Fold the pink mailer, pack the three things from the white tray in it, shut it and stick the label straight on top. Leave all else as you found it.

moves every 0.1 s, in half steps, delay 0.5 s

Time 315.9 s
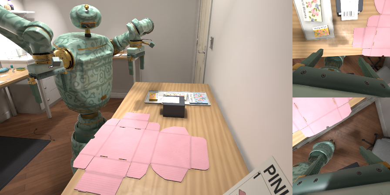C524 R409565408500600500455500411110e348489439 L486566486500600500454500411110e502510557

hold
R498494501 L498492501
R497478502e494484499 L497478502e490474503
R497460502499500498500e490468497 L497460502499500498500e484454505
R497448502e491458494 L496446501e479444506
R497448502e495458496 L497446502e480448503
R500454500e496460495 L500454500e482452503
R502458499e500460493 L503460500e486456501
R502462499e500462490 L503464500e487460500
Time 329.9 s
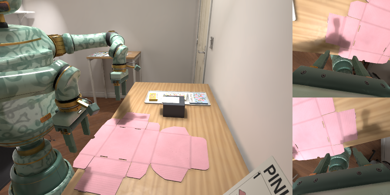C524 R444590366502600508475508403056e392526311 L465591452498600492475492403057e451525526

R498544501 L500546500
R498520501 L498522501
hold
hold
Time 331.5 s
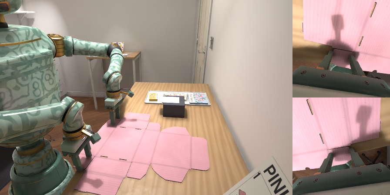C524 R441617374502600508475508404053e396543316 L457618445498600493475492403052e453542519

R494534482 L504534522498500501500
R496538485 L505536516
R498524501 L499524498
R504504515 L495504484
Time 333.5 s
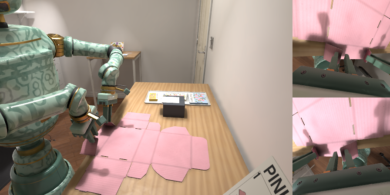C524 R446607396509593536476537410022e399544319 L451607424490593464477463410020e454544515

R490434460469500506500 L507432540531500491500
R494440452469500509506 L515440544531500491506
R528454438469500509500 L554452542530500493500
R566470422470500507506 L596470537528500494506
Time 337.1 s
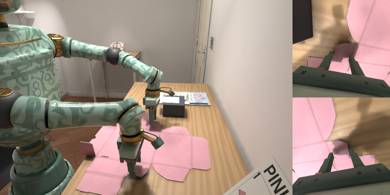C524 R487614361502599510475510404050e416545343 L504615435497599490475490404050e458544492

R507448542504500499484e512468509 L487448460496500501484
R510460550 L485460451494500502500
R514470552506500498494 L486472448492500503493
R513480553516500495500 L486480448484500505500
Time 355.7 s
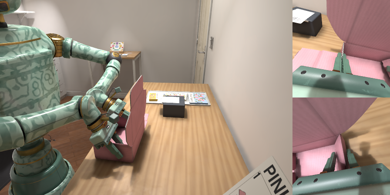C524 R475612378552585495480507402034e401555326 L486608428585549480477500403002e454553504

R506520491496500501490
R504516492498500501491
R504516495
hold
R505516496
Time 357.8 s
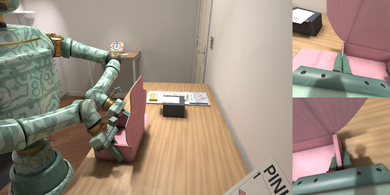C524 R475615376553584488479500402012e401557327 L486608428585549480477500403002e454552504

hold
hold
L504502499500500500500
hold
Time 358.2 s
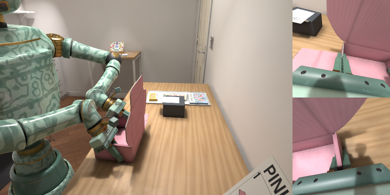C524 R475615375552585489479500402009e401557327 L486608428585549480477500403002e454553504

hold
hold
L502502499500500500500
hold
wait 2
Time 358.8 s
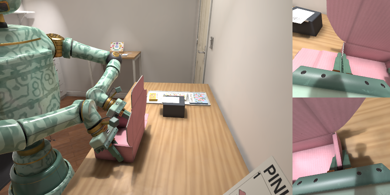C524 R475615375552585489479500402009e401557327 L486608428584550481477500403002e454552504

hold
L502500499500500500500
hold
hold
hold
L502502499500500500516
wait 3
L498494501500502503504
L491480502501502512500
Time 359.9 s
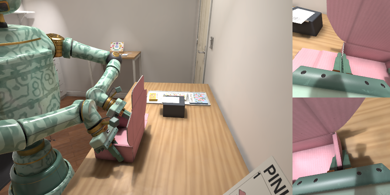C524 R475615375552585489479500402009e401557327 L486608428584551481478501402003e454552504

L482466503504498525504
L481454505507496535500e510450507
L485454516507496540506
L491474547505498546500
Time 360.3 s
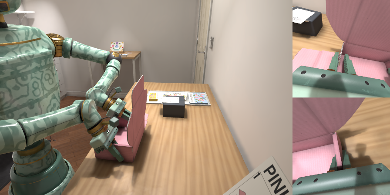C524 R475615375552585489480500402009e401557327 L486608428584551481478501403022e454552503

L496494578503500550506
L499500591502502552500
L498506587503502553505
L498520577503502553500
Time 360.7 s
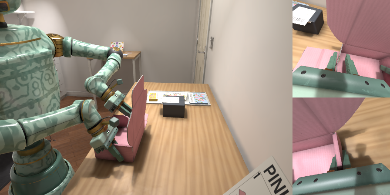C524 R475615375552585489480500402009e401557327 L482599429573566484479500402032e456546506

L498536567504502552505
L498544560504504552500
L497554552505504546500
L500568540503502533500
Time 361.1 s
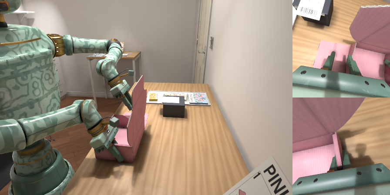C524 R475615376552585489480500402009e401556327 L481598444546587486479495402043e453536521

L501572527503502520500
L501558512
L500536503501500502503
L500518500
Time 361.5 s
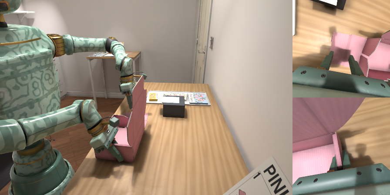C524 R475615376552585489480500402009e401557327 L480605458511599488480490403048e448535530

hold
L502510503
hold
hold
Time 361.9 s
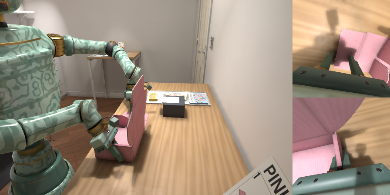C524 R475615376552585489480500402009e401557327 L480618462498599489480489403048e448540529

hold
L499506496
L496504488
L494502479
L494502472498500501497
L496502478
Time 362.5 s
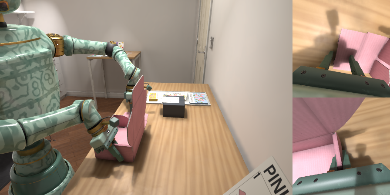C524 R475615376552585489480500402009e401557327 L480618462498599490480490403051e448541528

L499496486496500501500
L499486486488500501500
L499472486484500502500
L497462482484500502500
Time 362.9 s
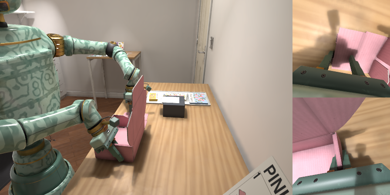C524 R475615376552585489480500402009e401557327 L479618460498600491480490403052e449541527

L496458478487500502500
L494458472487500502500
L493460465
L493466460491500502500
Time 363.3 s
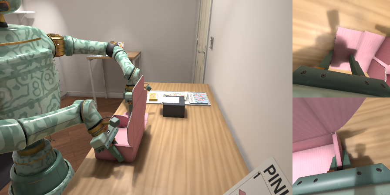C524 R475615375552585489480499402009e401556327 L479616459498599489480488403051e449541527

L492474463
L499490496498500501500
L506508531503500500500
L509528546506500498500
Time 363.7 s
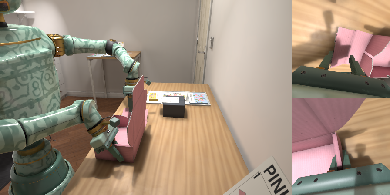C524 R475615375552585489480499402009e401556327 L478608457496598482480481404051e448538530

L509544541510500497500e494504509
L506554521512500499500e504512492
L505554504510500497500e508518481
L500538493
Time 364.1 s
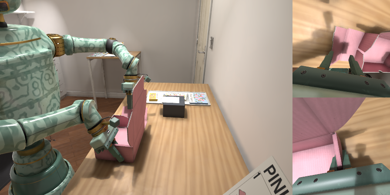C524 R475615375552585489480500402009e401556327 L478604454496598481480481404049e449536528

L498510487
L497484482
L498466481500500500486
L496458475
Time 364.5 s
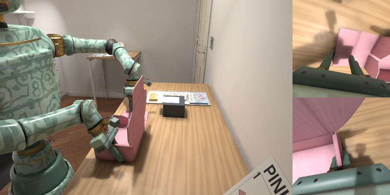C524 R475615375552585489480500402009e401557327 L479613461497599488480488403049e448537530

L491464462498500501474
L491482459503500500500
L494498462506500501500
L496502475
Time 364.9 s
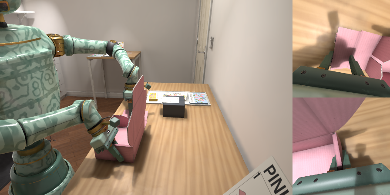C524 R475615375552585489480499402009e401556327 L478614459498599490480490403048e449539527

hold
hold
L502500499500500500488
hold
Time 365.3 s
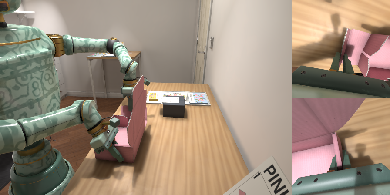C524 R475615375552585489480499402009e401556327 L477608453499600492480492402013e452535523

hold
hold
hold
hold
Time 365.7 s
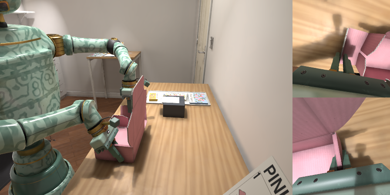C524 R475615375552585489480499402009e401556327 L477608450498600493480493402012e453535520

L500478497504500499500
L499456488509500498500
L496438475512502496500
L493434460512502496500
L490440444512500496500
L486452432512500496500
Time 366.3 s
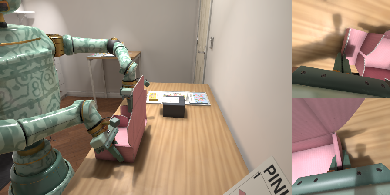C524 R475615375552585489480499402009e401556327 L477608450498600493480493402002e453535520

L485468424512502496500
L484482426509502496512
L493488460500502497500
L502490503489502498506
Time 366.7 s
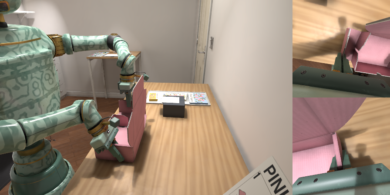C524 R475615375552585490480500402009e401556327 L476596446499600501480500402002e456528514

L512492549471500505500
L517492575456500508505
L521496587450500510500
L518504587450502510508
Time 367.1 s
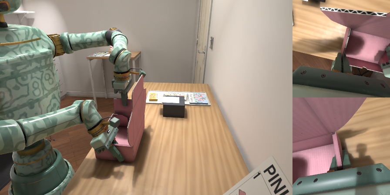C524 R475615376552585490481501402009e401556327 L473589433501600510480510402002e459520496

L517522582447502510500
L516536578447500510511
L516552568450500510500
L514562555453500508508
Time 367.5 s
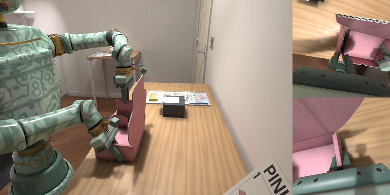C524 R475615376552585490481500402009e401556327 L474587438498600492480492402022e456524512

L508562514464500505500
L503554470478500504500
L496534432490500503500
L494514416497500500500
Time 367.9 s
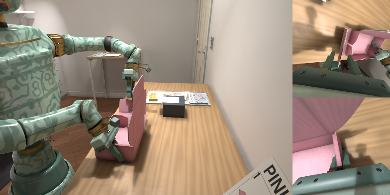C524 R475615376552585490481500402009e401556327 L478591455491589456482455412041e442535539

L496500415504498495503
L497496417509494488500e534490462
L502492426517486479497e533476465
L506488435527482472500
